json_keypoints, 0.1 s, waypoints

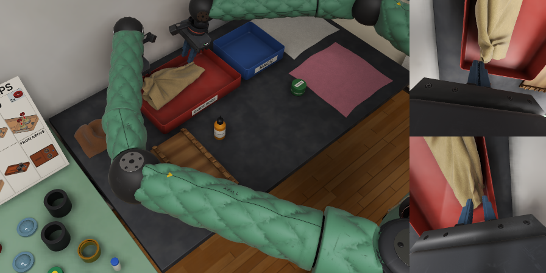R 990 55 78, 17 19 -97, 99 0 17, 22. L 988 260 82, 0 0 -100, -100 0 0, 1. Base. Camera 106 683 1091, 46 -37 -81, -62 -78 0
{"right": {"points": [969.9, 31.9, 194.0, 969.2, 55.2, 74.4, 1010.4, 55.4, 81.6]}, "left": {"points": [988.2, 259.8, 201.7, 977.5, 259.6, 81.7, 998.8, 259.7, 81.7]}, "base": [0.0, 0.0, 0.000]}

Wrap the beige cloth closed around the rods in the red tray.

{"right": {"points": [993.4, 38.5, 200.4, 980.7, 59.3, 81.0, 1022.5, 59.3, 83.9]}, "left": {"points": [988.6, 259.4, 202.7, 976.9, 259.4, 82.7, 1000.0, 259.3, 82.7]}, "base": [0.0, 0.6, 0.000]}
